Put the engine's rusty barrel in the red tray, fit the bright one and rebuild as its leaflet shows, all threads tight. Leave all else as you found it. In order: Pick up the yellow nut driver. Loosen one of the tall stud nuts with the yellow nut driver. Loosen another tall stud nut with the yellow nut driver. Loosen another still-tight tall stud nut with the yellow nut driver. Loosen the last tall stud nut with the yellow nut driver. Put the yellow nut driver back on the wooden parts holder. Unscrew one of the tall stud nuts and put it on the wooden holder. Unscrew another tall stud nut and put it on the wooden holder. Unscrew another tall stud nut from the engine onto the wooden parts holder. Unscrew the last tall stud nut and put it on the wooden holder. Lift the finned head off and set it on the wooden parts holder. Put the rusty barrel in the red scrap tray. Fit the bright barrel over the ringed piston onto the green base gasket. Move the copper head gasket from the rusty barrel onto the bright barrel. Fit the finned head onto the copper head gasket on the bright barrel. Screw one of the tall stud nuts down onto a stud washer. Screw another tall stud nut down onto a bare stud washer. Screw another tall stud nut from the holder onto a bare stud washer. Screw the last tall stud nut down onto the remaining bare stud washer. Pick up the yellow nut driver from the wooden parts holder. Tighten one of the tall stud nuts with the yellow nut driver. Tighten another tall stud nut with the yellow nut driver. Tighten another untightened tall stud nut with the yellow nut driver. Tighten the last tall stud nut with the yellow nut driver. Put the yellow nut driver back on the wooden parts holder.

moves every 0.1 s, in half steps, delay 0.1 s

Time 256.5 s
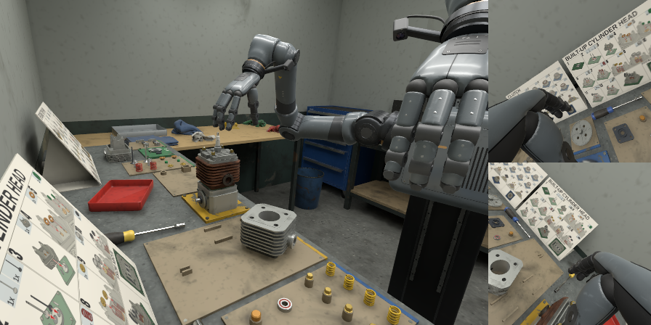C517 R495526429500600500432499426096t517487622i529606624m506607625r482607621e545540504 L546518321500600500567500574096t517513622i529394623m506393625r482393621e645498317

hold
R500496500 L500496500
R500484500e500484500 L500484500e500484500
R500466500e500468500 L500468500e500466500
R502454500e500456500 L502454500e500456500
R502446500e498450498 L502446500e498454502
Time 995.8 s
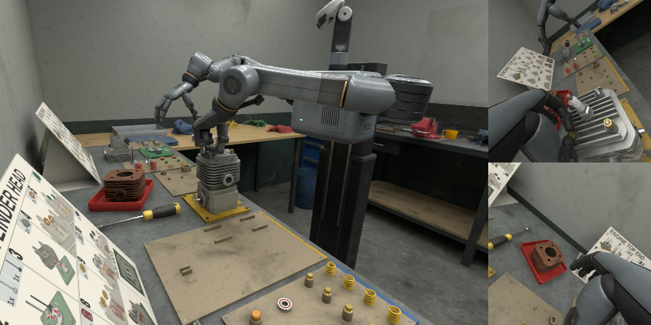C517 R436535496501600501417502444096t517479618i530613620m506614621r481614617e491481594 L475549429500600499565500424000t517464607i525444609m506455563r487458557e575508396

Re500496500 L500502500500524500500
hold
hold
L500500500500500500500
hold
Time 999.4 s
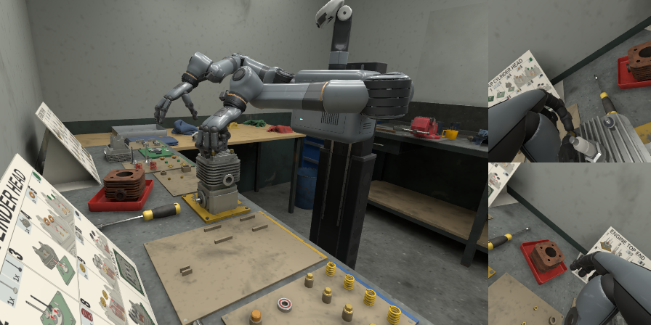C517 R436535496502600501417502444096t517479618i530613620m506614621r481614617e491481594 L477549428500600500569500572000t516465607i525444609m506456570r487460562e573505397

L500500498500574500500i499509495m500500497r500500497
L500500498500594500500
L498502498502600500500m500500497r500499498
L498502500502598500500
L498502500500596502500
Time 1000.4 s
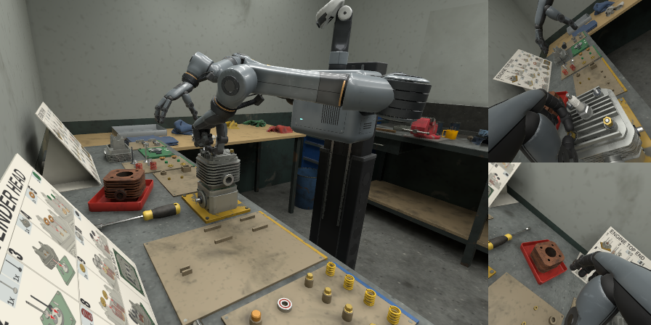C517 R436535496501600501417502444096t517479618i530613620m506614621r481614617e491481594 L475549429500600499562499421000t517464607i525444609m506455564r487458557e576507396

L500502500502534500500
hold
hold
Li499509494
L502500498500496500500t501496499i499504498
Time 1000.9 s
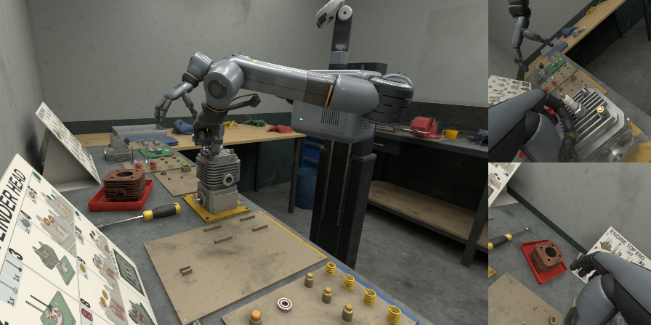C517 R436535496502600501417502444096t517479618i530613620m506614621r481614617e491481594 L475549429500600500550500413000t517465607i525444609m506455564r486457557e572508397

L502502498500486500500t500501500i500500501
L502502496500454500500i500499500e535482481
L502502496500420500500t500502500i500498500
L504500496500408500500t500503500i500498499
L506498498500408502500t500504500i500497499
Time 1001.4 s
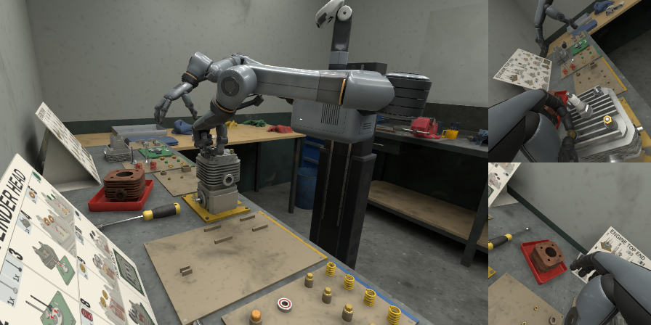C517 R436535496502600501417502444096t517479618i530613620m506614621r481614617e491481594 L476550428501600499586499448002t516467607i525441610m506455564r486457557e582503393

Re500500500 L504498500500408502500i500497499e523508492
L502500500500406502500t500501500i500497499
L502500500500402500500i500498500m500500501r500500501
L502498502500400500500m500501505r500501505
L502498504498400500500t501500501m500500506
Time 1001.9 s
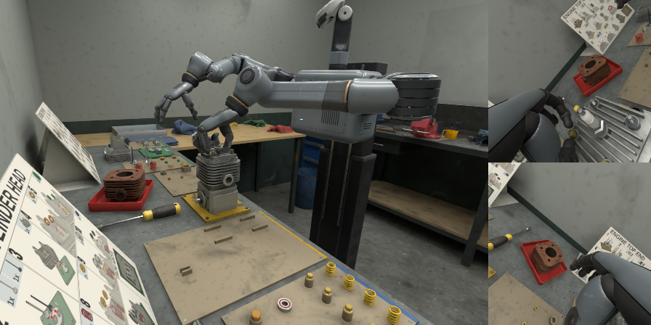C517 R436535496502600501417502444096t517479618i530613620m506614621r481614617e491481594 L477549427501600501594499535006t516469607i525438609m506456565r487458558e581505393

L502500504498404500500t501501501m500500506r500501505
L502500504498436500500m500500506r500501505
L502500502498474500500m500501505r500501505
hold
hold
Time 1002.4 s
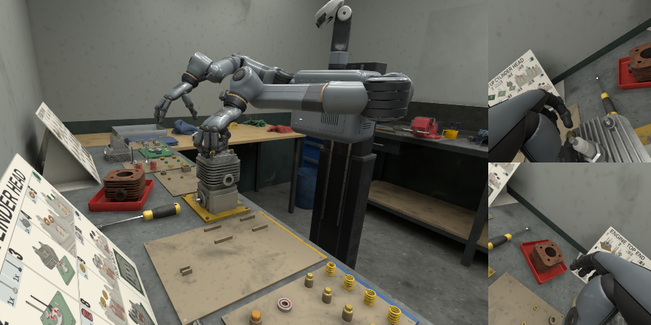C517 R436536496502600501417502444096t517479618i530613620m506614621r481614617e491481594 L477549428500600500567500574006t517470608i525437609m506456574r487460566e572506397

hold
hold
hold
L500502500
L500502500
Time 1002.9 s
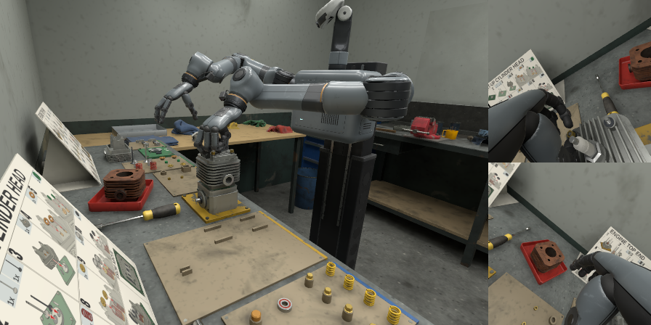C517 R436535496502600501417502444096t517479618i530613620m506614621r481614617e491481594 L477549428500600500567500574006t517470608i525437609m506457574r487460566e572506397

hold
hold
Lt500498500i500501500
L500500502t500495500i500505500
hold
Li500505500
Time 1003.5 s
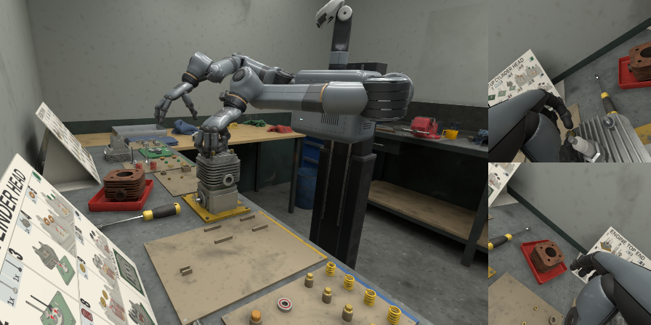C517 R436535496502600501417502444096t517479618i530613620m506614621r481614617e491481594 L477550428500600500567500574002t517467608i525440609m506457574r487460566e572506397

Lt500502500
Lt501499498i500503498
L500500500500502500500t501495497i500506496m500500497r500500497
Lt501491496i499508495
L502498500500504500500m500500497r500500497
L502498500500512500500t501492497i499509496m500500497r500500497
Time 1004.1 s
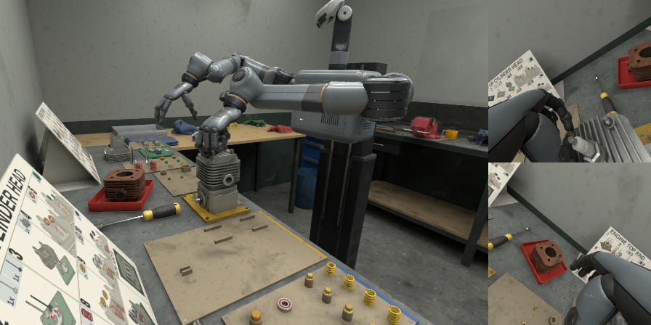C517 R436535496502600501417502444096t517479618i530613620m506614621r481614617e491481594 L477550428500600500569500573000t517465606i525443608m506457571r487460564e572506397

L500500498500544500500t502492497m500500497r500500497
L500500498502578500500m500500497r500500497e554494473
L500500498502594500500t502491496i499509495m500500497r500500497
L498502498500598500500
L498502498500598500500m500500497r500499498
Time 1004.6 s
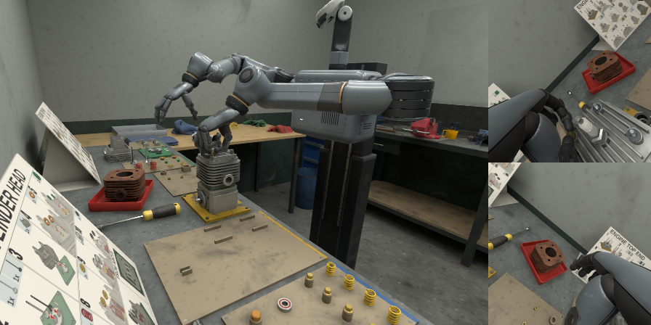C517 R436535496502600501417502444096t517479618i530613620m506614621r481614617e491481594 L476549428501600500599499513000t516464607i525444609m506457567r487459559e583505392

L498502498500596500500
L498502498500594502500
L498502498502594500500t503492497m500499498r500499499
L496502498502596500500
L496502500500594500500
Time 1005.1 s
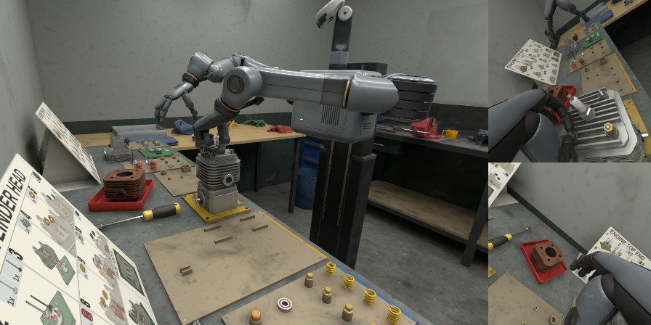C517 R436535497501600501417502444096t517479618i530613620m506614621r481614617e491481594 L476549429500600499573499431000t517464607i525444609m506456564r487458557e579507394

L498502502502566500500
L500502500502528500500
hold
hold
L500502498500496498500t501495498i499506497
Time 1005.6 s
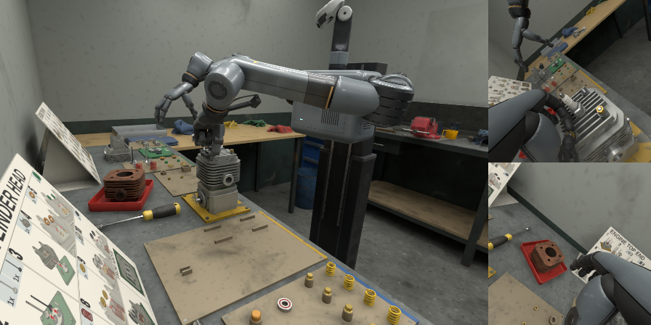C517 R436535496501600501417502444096t517479618i530613620m506614621r481614617e491481594 L475549429500600500549500413000t517464607i525444609m506455563r487458557e573508397

L500502498500486498500t500499500i500501500
L500502496500452500500t500501500i500499500e535486481
L502502496498420500500t500502500i500498500
L504500498500408500500t500503500i500498500
Re500502500 L504500500500406502500t500503500i500498500e541490485
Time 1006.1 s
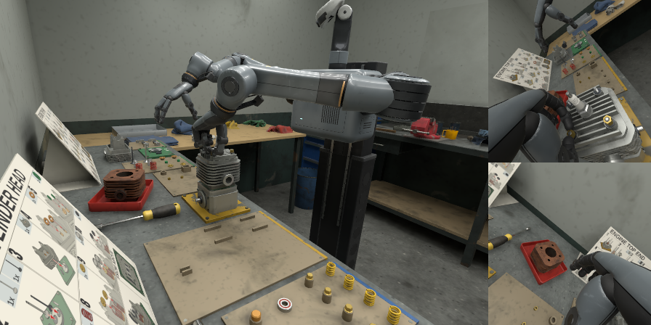C517 R436535496502600501417502444096t517479618i530613620m506614621r481614617e491480594 L476550428501600499586499449002t517466607i525441609m506456563r487458557e582504393

L504500500500404502500t500503500i500497500e521512492
L504500500500402500500i500497499
L502498500500402500500m500500501r500500501
L502496502500402502500m500501506r500501505
L504500504500402500500m500502507r500502506
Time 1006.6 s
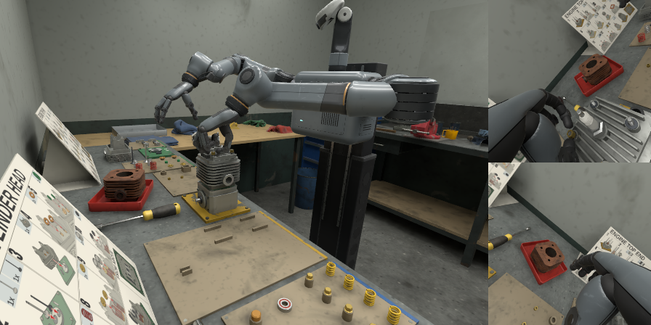C517 R436535496502600501417502444096t517479618i530613620m506614621r481614617e491482594 L477550428500600501593499536006t517469607i525438609m506456565r487458559e581507393

L502500504498406500500m500501507r500502506
L500500502498438498500m500499506r500501505
L500500500498476498500m500499504
hold
Lm500500501
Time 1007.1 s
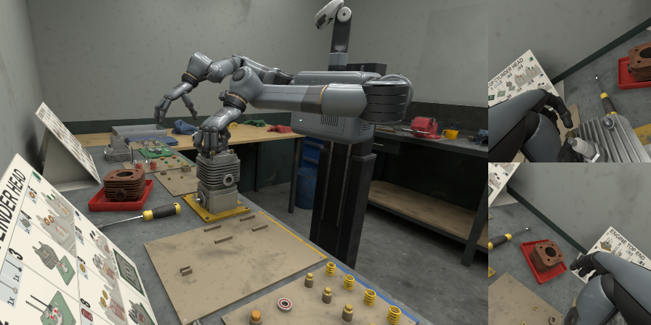C517 R436536496502600501417502444096t517479618i530613620m506614621r481614617e491482594 L477549428500600500567500574006t517469607i525438608m506456574r487460566e572508397

hold
hold
Lt501495500i500504500
hold
Li500504500
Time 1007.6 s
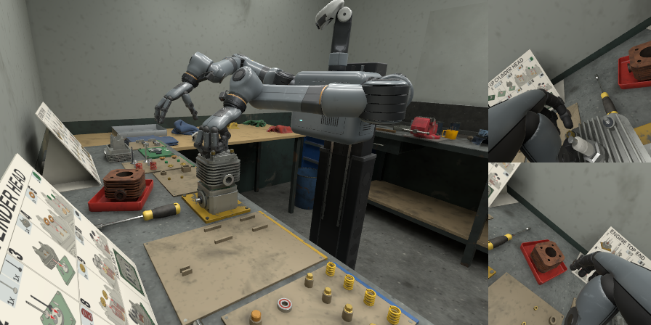C517 R436535496502600501417502444096t517479618i530613620m506614621r481614617e491482594 L477549428500600500568500574003t517467607i525440609m506456574r487460566e572508398

Lt500502500i499504500
Li500500501
Lt501498499i500503498m500500499
L502500500500502500500t501494498i500505497m500500497r500500497
L502500500t501495498
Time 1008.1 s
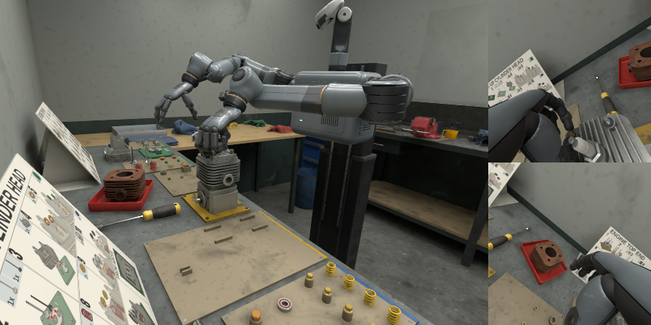C517 R436535496502600501417502444096t517479618i530613620m506614621r481614617e491482594 L477549428500600500568500573000t518466607i525443608m506456573r487460566e572508397

L502500500500504500500t500497499i500504499m500500497r500500497
L500500500500510500500m500500497r500500497
L500500500500544500500m500500497r500500497e533496483
L498502498500580500500t501497499i500504498m500500497r500500497
L498502498502596500500t501496498m500500497r500500497
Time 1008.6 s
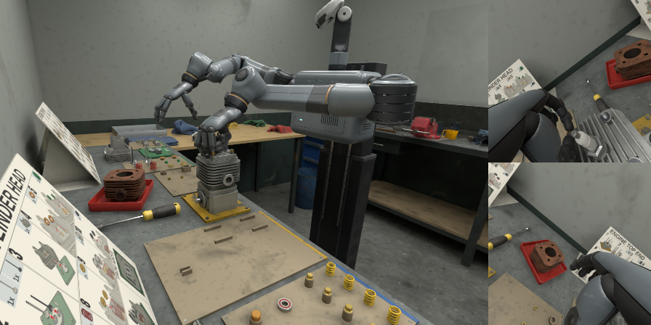C517 R436535496502600501417502444096t517479618i530613620m506614621r481614617e491481594 L476549428501600499588500548000t517465607i525444609m506456568r487460560e578507394

L500502498502598500500t501495498i499505497m500500497e545494482
Re500500500 L498502498500596500500t501494498i499507496m500500497r500499498
L498502500500594502500t501493497i499508495
L498500500502594502500t501492497i499509495m500499498r500499499
L496500500502594500500t502493497r500499499
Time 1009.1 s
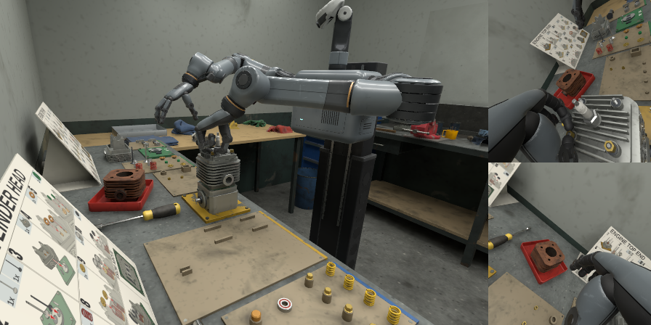C517 R436535496502600501417502444096t517479618i530613620m506614621r481614617e491481594 L476550428500600499592499461000t516464606i525444608m506456564r487459558e584506392

L496500500500596500500r500499499
L498500500502596500500r500499499
L498500502502566500500
L498500500502528500500
L500500500
